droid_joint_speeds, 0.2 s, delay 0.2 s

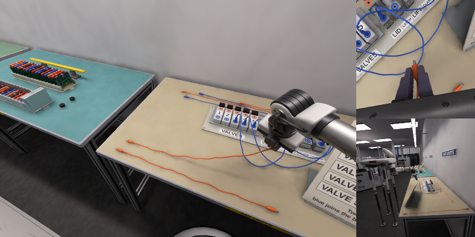R joints 80 106 -84 126 -95 82 80, 677 -136 152, 31 -19 -93, -51 -86 0, 10. Torso joints 655. Base. Camera 246 32 592, 67 29 -69, 39 -92 0

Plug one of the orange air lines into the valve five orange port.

[-0.45, -0.08, 0.01, -0.85, 0.50, 0.29, -1.58, 1.00, 0.000, 0.000, 0.000, 0.00]
